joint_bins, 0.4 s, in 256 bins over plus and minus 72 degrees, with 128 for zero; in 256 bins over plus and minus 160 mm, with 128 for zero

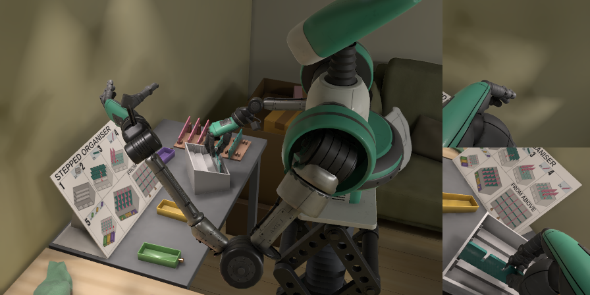R joints -28 42 13 112 64 -40 -28, 387 -339 886, 19 8 -98, 90 39 21, 0, tips 15 38 124, 24 52 126, 6 53 125, -10 43 56, -22 41 51. L joints 29 24 -5 114 83 -53 71, 500 75 1333, -4 -98 17, -99 7 13, 96, tips 15 12 123, 21 -106 124, 4 -106 125, -13 -107 122, -28 -104 102. Torso joints 377. Base. Camera 41 1158 1920, 18 -82 -55, -98 -22 1

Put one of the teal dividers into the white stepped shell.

129 127 126 125 128 130 126 0 128 128 128 128 128 128 128 128 128 128 128 128 128 128 128 128 128 128 128 128 128 128 255 128 128 128 128 128 128 128 128 128 128 128 128 128 128 128 128 128 128 128
